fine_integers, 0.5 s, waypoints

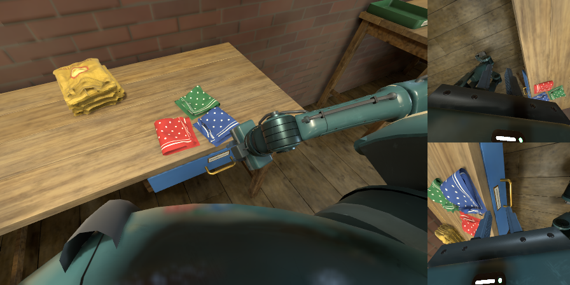R 364 -221 852, 50 13 -85, -85 -10 -52, 31. L 281 348 1094, 7 -5 -100, 83 -55 9, 29. Base. Head -25 52. Camera 97 -32 1305, 56 -26 -79, -42 -91 0
36382,-22065,85187,-20031,17518,-4252,3148,28104,34754,109392,26938,14544,596,2852,0,0,0,-4367,9064

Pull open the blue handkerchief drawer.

34895,-22403,74911,-18877,11394,-6338,3148,28108,34753,109393,26941,14546,600,2852,0,-3,0,-4363,9063
